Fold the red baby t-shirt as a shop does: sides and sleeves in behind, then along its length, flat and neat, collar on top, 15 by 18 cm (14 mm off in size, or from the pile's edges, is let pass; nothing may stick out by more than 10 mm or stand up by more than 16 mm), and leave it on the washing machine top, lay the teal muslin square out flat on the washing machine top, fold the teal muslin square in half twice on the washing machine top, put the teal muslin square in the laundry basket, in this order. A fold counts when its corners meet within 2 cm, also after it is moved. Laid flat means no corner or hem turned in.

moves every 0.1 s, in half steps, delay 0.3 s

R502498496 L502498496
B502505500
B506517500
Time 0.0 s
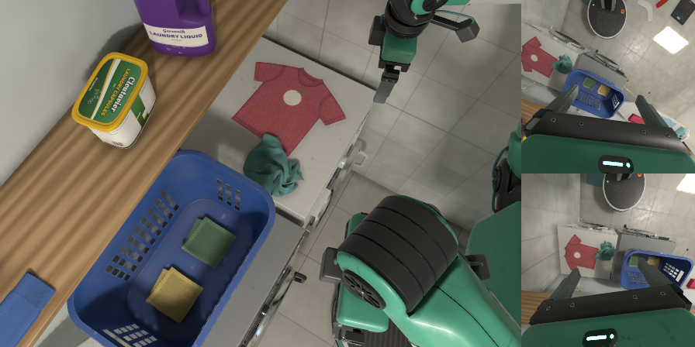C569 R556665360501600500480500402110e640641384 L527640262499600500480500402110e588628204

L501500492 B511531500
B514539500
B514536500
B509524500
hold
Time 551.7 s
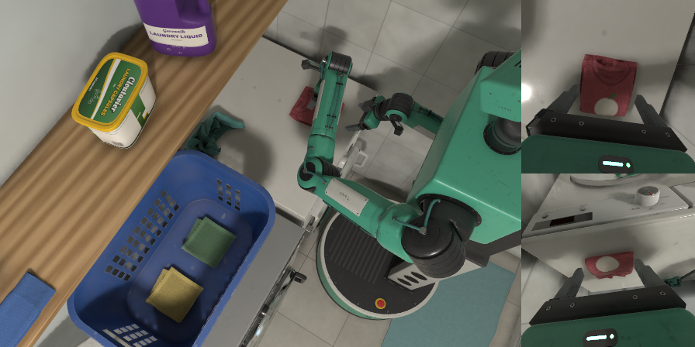C569 R580833430450582530449500414096e691813379 L547828450483598510551500586107e540781353

R515502489502500504500 L483522507499500494500
R515502489502500502500e524486496 L488522505499500494500
Re514492499 L494512503e493482509
R502500496 Le475468508
Le469462507
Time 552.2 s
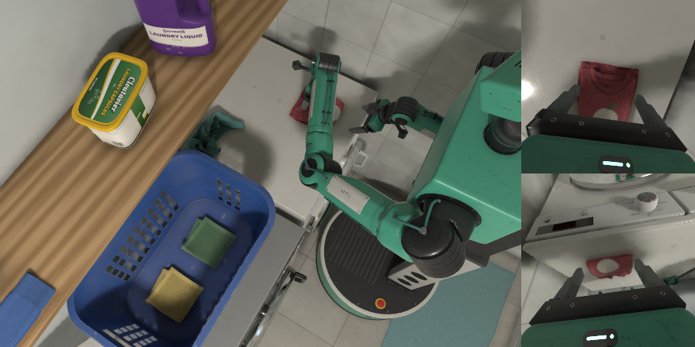C569 R584834428448580531449500414096e697810377 L542835453488599507551500586107e541780355

R500498496 Le471462508
R506498495502500502500 L498504498498500498500
R513502491 L494516501498500496500e501488512
R517504489502500502500 L494524501499500494500
R517504487502500504500 L494524501496500496500
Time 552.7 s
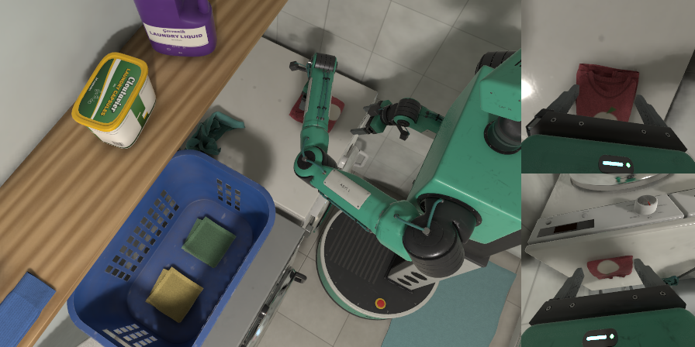C569 R584834427448580531449500414096e698809376 L542835453488599507551500586107e535772357

R515504487502500504500 L496524500498500496500
R517504487504500504500 L498524500
R517506487 L496524498500500500500
R517508487502500504500 L498524500
R517510487502500504500 L500524500
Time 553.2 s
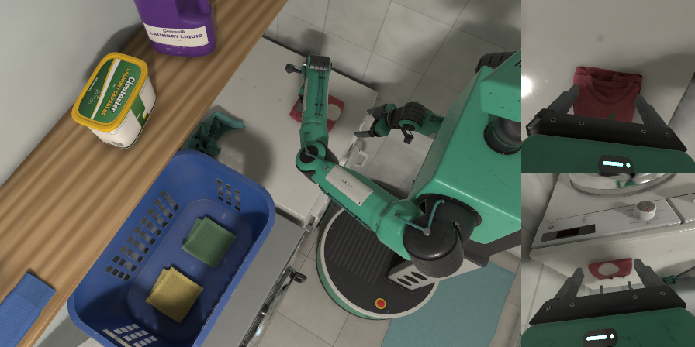C569 R588835425446577532449500414096e705804373 L540842454493600505551500586107e538772359

R517508489 L500522498
R513508489502500502500 L500518498
R511506489502500502500 L498516496
R509504491502500502500 L500510498
L500504498
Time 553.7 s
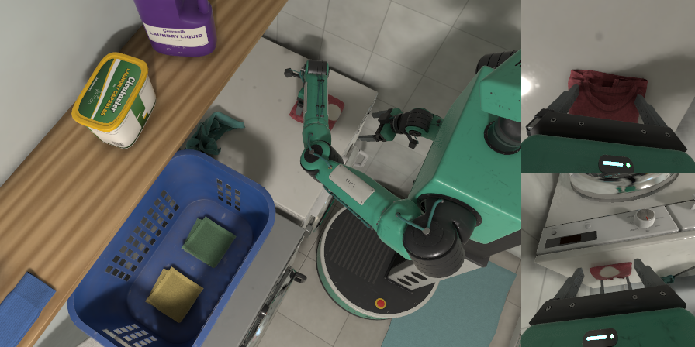C569 R592837423444575534449500414096e711799370 L540849454492600505551500586107e542774361

hold
hold
L507500493
L515500489
L519500486
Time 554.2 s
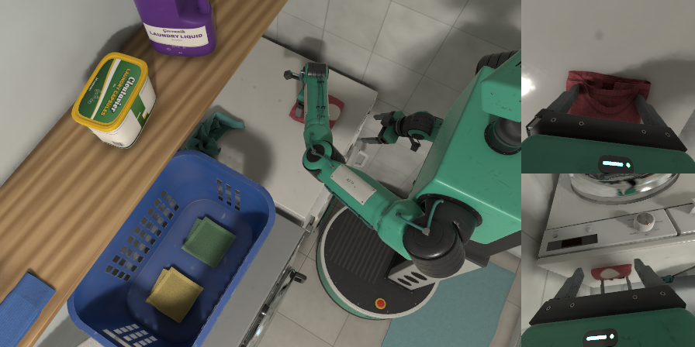C569 R594838422443574534449500414096e712797369 L540851455492600505551500586107e543774361

L521500484
L524500482
L528500480
L530500480
L530500478
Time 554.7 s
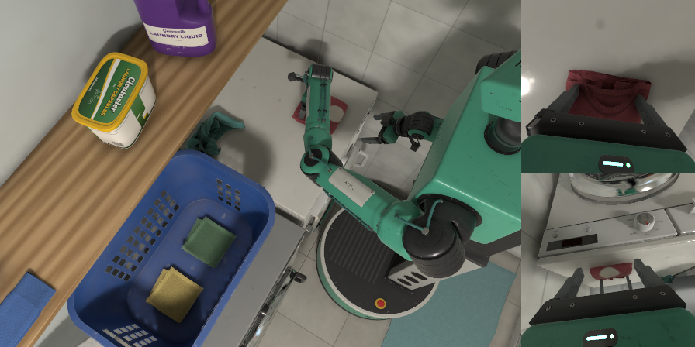C569 R594838422443574534449500414096e712797369 L544851452492600505551500586107e541777358

L532500479
L534500479
L534500477
L534502475
L534502477
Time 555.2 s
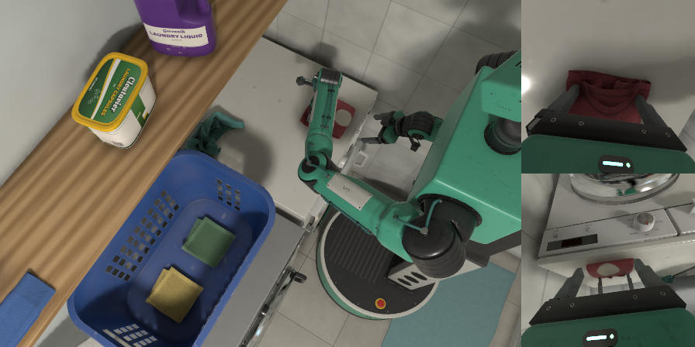C569 R594838422443574534449500414096e712797369 L552851447492600505551500586107e539780354

L534500477
L534500477498500498500
L534502477
L532502479
L532500479e499506492
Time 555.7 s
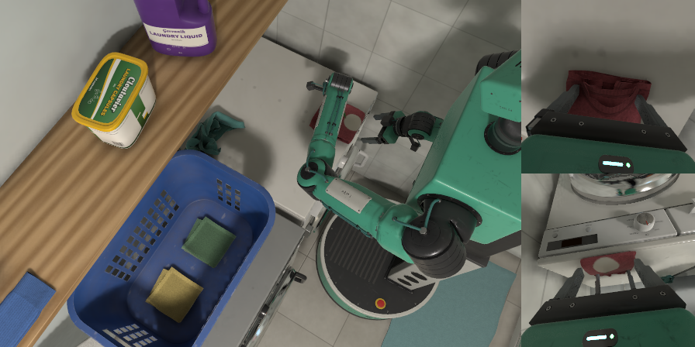C569 R594838422443574534449500414096e712797369 L560851442492600505551500586107e539784350

L530500478e499504494
L528502480
L526502482
L524502482
L521502484
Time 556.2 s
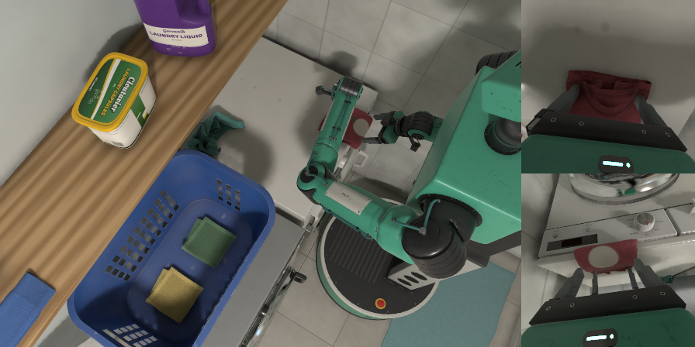C569 R594838422443574534449500414096e712797369 L568851438493600505551500586107e539786348

L517502485
L511502491
hold
hold
hold
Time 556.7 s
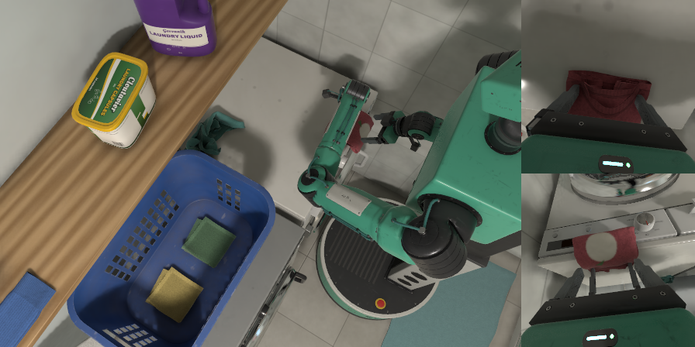C569 R594838422443574534449500414096e712797369 L573851435493600505551500586107e540787347

hold
hold
hold
hold
R502502498
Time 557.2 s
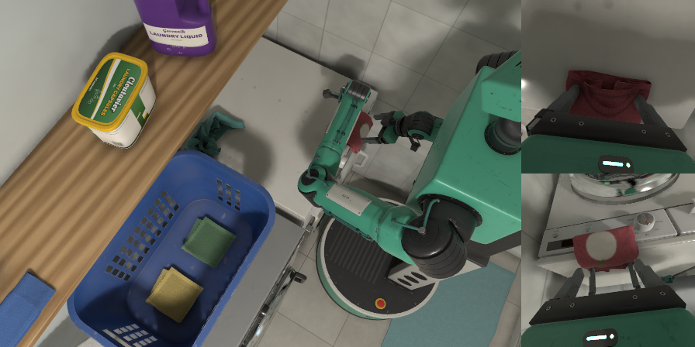C569 R594838422443574534449500414096e712797369 L573851435493600505551500586107e540787347

R504506496
R504510496
R504510496
R504512496
R506512497
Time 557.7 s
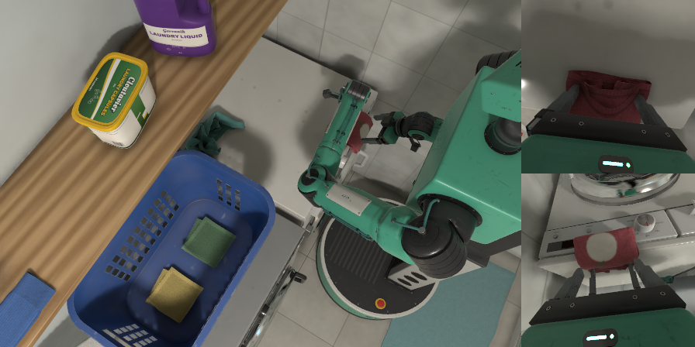C569 R594840421443574534449500414096e712797369 L573851435493600505551500586107e540787347

R506512497
R504514496
R502516496
R502516496
R502516496
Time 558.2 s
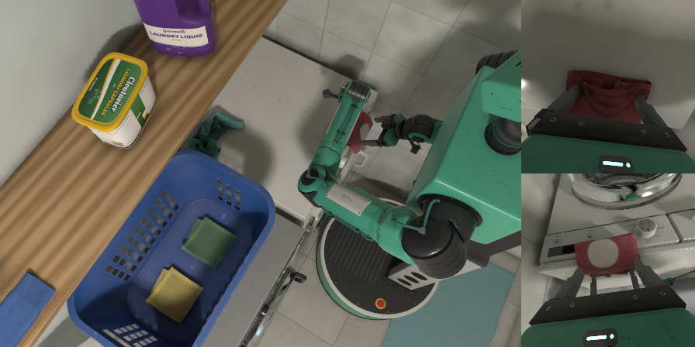C569 R595844421443574534449500414096e713796369 L573851435493600505551500586107e540787347

R504516498
R502518498
R500518498
R500518498
R500518500
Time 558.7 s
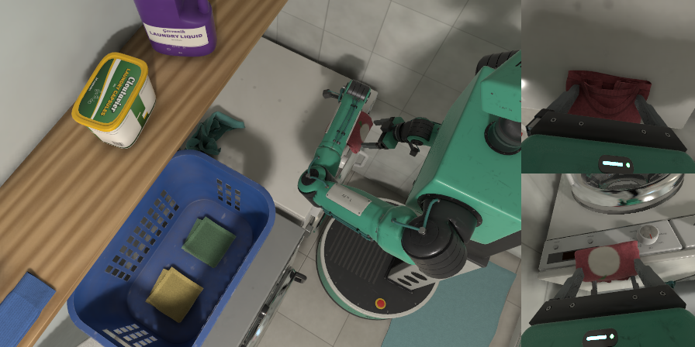C569 R596849421443574534449500414096e713796368 L573851435493600505551500586107e540787347

R498518500
R496516500
R496514500
R496510502
R494508501
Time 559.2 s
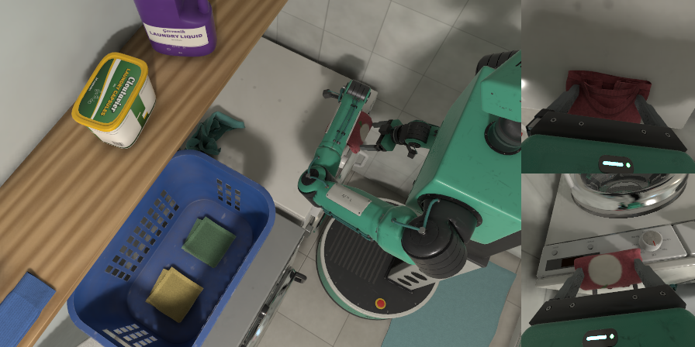C569 R595854421443574534449500414096e712797369 L573851435493600505551500586107e540787347

R492506503
R490506505
R487506507
R488504505
R490502505
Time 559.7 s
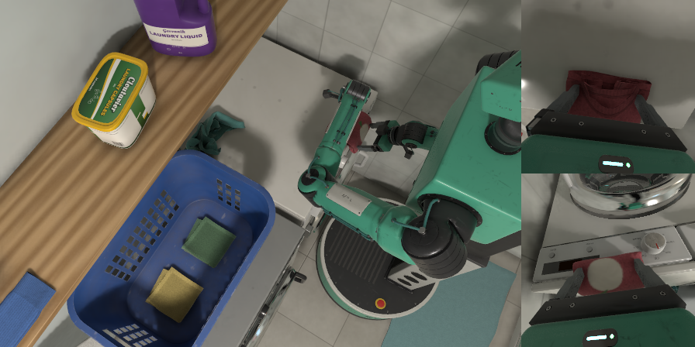C569 R593856423443574534449500414096e710799370 L573851435493600505551500586107e540787347

R490500505
R492500503
R494500501
hold
R498498498500500502503
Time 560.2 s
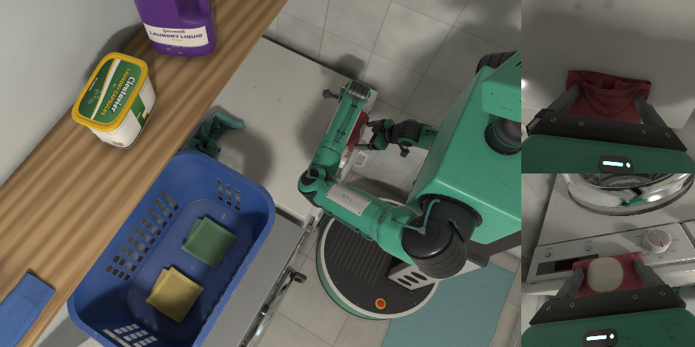C569 R590857424443574534449500414096e707802372 L573851435493600505551500586107e540787347

R500498498500500502503
R500500500500500500497
hold
R500498498
R500498498
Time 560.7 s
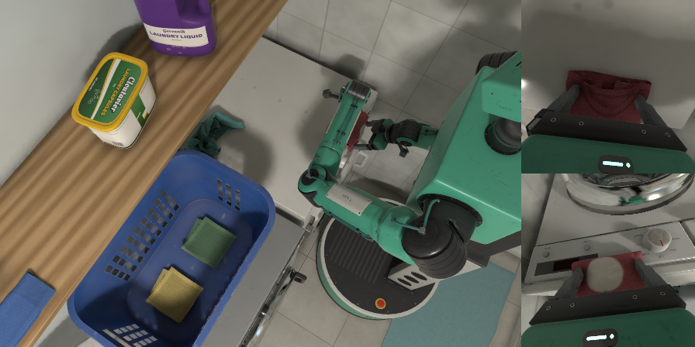C569 R590857424442574534449500414096e707802372 L573851435493600505551500586107e540787347

hold
hold
R500498498500500500503
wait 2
R500500498502500500497
hold
